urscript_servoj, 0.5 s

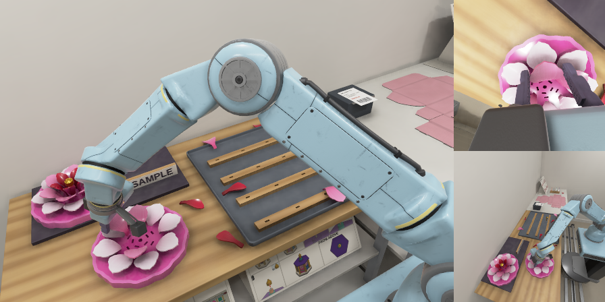R joints -29 51 24 83 -45 40 14, 543 450 75, 25 21 -95, 70 -72 2, 49. Torso joints 531. Base. Camera -27 386 615, 74 -32 -59, -45 -89 -8
servoj([-0.5134, 0.8847, 0.4148, 1.4464, -0.7869, 0.6938, 0.2428])
rq_move(83)
set_torso([0.531])
set_base([0.000, 0.000, 0.0000])

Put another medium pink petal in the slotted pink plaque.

servoj([-0.5323, 0.8714, 0.3815, 1.4916, -0.7976, 0.6098, 0.3226])
rq_move(111)
set_base([0.000, 0.000, -0.0002])
